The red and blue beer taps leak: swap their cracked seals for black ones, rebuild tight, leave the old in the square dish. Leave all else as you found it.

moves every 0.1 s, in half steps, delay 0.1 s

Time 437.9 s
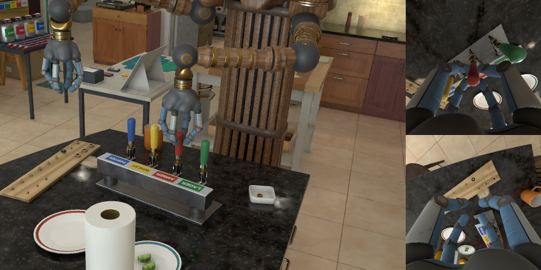C524 R377640660500600500599500489041t500469679i530500679m500530678r469500679e398555763 L488658605500600500597500477035t500527679i527500679m500473679r473500678e589587636

L503498503500406500500
L503496501500406500500e489506504
L504498501501406502500
L504498501501406502500e490502501
L505500503500406500500
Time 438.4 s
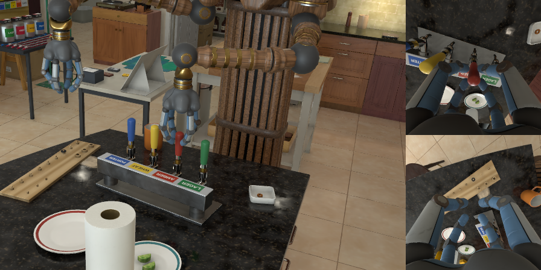C524 R377640660500600500599500489041t500469679i530500679m500530678r469500679e398555763 L488658605500600500578501563035t500527679i527500679m500473679r473500678e589588636

L503496501500408500500
L503498503501408502500e488510502
L503498503501406502500
L504498501500406500500e490502503
L504498501500406500500
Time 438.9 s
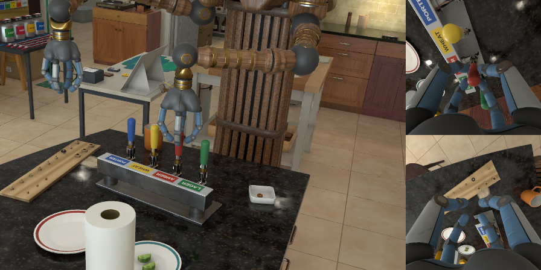C524 R377640660500600500599500489041t500469679i530500679m500530678r469500679e398555763 L488658605500600500499500600035t500527679i527500679m500473679r473500678e589589636

L503498501500406500500
L503500503500406500500e489510504
L503498503501406502500
L503496501501406502500e492506502
L504498501500406500500
